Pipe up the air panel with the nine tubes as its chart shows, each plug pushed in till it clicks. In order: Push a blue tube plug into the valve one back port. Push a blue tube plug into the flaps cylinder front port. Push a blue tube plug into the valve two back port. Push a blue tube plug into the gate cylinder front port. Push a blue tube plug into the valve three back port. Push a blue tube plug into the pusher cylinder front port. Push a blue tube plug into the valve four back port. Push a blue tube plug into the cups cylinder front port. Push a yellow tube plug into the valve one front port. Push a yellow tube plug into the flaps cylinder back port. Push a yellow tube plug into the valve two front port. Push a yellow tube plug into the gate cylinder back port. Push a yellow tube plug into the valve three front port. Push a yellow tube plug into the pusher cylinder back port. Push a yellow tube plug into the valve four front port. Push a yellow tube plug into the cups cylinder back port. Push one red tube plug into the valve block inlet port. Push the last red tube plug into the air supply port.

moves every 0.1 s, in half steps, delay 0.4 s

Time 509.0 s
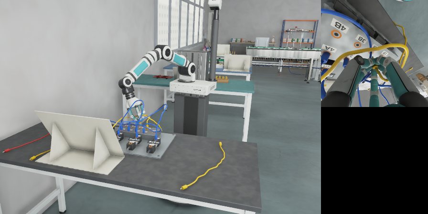C517 R467644657535592481578460452009t500489645i510496647m508510646r491511646l488496647e504544741

Rt496522484
Rt496522484
Rt496522484
Rt496522484m476472469
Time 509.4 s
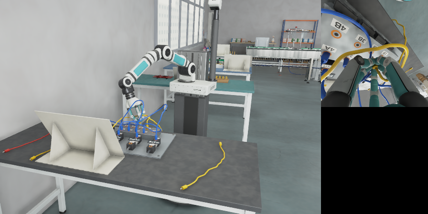C517 R467644657535592481578460452009t500489645i510496647m508510646r491511646l488496647e504544741

Rt496522484
Rt496522484
Rt496522484
Rt496522484
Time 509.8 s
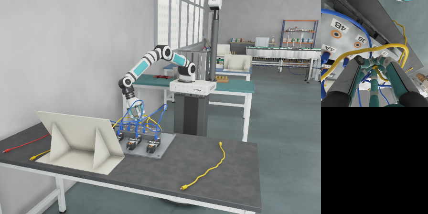C517 R467644657535592481578460452009t500489645i510496647m508510646r491511646l488496647e504544741

Rt496522484
Rt496522484
Rt496522484
Rt496522484i468510474
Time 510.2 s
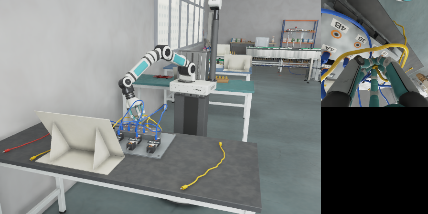C517 R467644657535592481578460452009t500489645i510496647m508510646r491511646l488496647e504544741

Rt496522484
Rt496522484
Rt496522484
Rt495522484
